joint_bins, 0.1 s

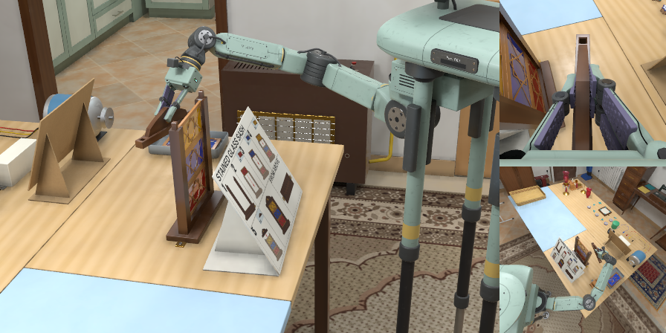R joints 8 94 -71 71 -59 71 -42, 722 452 258, -20 74 -65, 96 27 0, 13. Torso joints 605. Base. Camera -883 1512 1056, 68 -58 -45, -66 -75 -4

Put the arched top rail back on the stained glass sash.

125 134 132 126 132 135 129 0 128 128 128 128
